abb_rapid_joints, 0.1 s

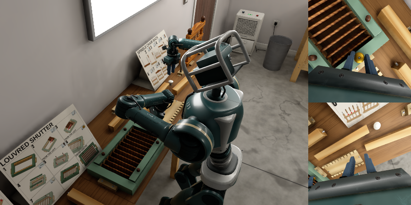R joints 118 76 -108 103 -82 97 -138, 412 -409 187, 0 0 -100, -26 -97 0, 28. L joints 98 -3 -107 107 -102 95 -30, 362 -16 70, 37 31 -88, 64 -76 0, 30. Torso joints 379. Base. Camera -136 908 1075, 35 -70 -63, -88 -47 3
T_ROB_R: MoveAbsJ [117.7,75.7,-107.6,103.0,-81.5,97.4,-138.3], vmax, fine, tool0;
T_ROB_R: g_MoveTo 28.5;
T_ROB_L: MoveAbsJ [98.2,-2.8,-107.4,107.4,-101.8,95.3,-29.5], vmax, fine, tool0;
T_ROB_L: g_MoveTo 29.6;
Set_torso [378.5];
Set_base [0.0,0.0,0.0];

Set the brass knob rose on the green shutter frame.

T_ROB_R: MoveAbsJ [117.7,75.8,-107.6,103.0,-81.5,97.5,-138.3], vmax, fine, tool0;
T_ROB_L: MoveAbsJ [97.1,-3.1,-108.7,107.0,-103.1,94.5,-29.1], vmax, fine, tool0;
T_ROB_L: g_MoveTo 0.0;
